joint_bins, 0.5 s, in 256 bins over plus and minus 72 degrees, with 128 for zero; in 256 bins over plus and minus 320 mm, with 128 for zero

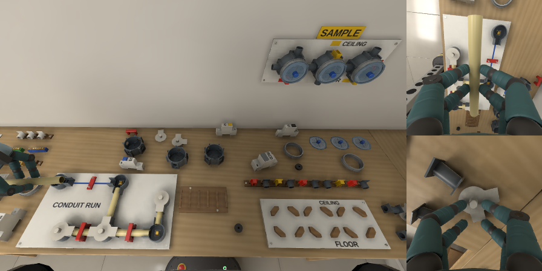R joints 80 94 -119 63 112 -56 19, 257 -692 873, 0 0 -100, 54 -84 0, 22, tips 18 -19 131, 19 19 131, -19 19 131, -19 -19 131. L joints 77 112 -75 128 -85 89 21, 300 440 1074, 1 1 -100, 100 7 1, 12, tips 18 15 131, 19 -14 131, -19 -14 131, -19 15 131. Torso joints 783. Base. Head 0 52. Camera 126 -1 1476, 61 0 -79, 0 -100 0

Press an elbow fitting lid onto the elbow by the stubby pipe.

128 128 128 128 128 128 127 15 128 131 128 128 125 128 128 125 128 128 131 128 128 128 128 128 128 128 128 0 128 128 128 128 128 128 128 128 128 128 128 128 128 128 128 128 128 128
